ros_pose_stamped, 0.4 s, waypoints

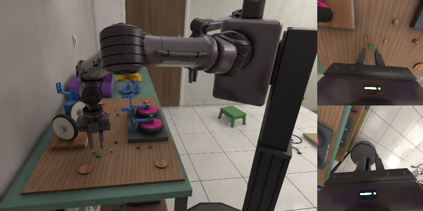R 335 -260 184, 0 0 -100, -29 -96 0, 26. L 475 356 64, 0 0 -100, -79 -61 0, 26. Base. Camera -51 848 531, 43 -81 -40, -88 -48 2
right_pose: {position: {x: 0.3349, y: -0.2599, z: 0.1843}, orientation: {x: 0.990, y: -0.144, z: -0.001, w: 0.002}}
right_gripper: {position: 0.0257}
left_pose: {position: {x: 0.4748, y: 0.3559, z: 0.0644}, orientation: {x: 0.897, y: -0.442, z: -0.001, w: 0.002}}
left_gripper: {position: 0.0258}
base: {forward: 0.0000, left: 0.0000, turn_left: 0.000}

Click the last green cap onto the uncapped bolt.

right_pose: {position: {x: 0.3350, y: -0.2597, z: 0.1843}, orientation: {x: 0.990, y: -0.144, z: -0.001, w: 0.002}}
left_pose: {position: {x: 0.4744, y: 0.3569, z: 0.0263}, orientation: {x: 0.897, y: -0.442, z: -0.001, w: 0.002}}
base: {forward: 0.0002, left: -0.0001, turn_left: 0.000}
